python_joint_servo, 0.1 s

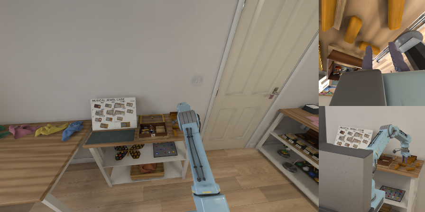R joints 0 63 -18 56 -3 74 9, 737 -88 883, 1 -1 -100, -72 -70 0, 35. Torso joints 525. Base. Camera 30 174 1535, 85 -8 -52, -10 -100 0
arm.servo_j([-0.003, 1.101, -0.315, 0.975, -0.050, 1.291, 0.152])
arm.gripper.move(0.035)
torso.move(0.525)
base.move(0.000, 0.000, 0.000)

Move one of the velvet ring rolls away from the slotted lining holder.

arm.servo_j([-0.005, 1.100, -0.316, 0.977, -0.050, 1.289, 0.154])
base.move(0.000, -0.040, 0.000)
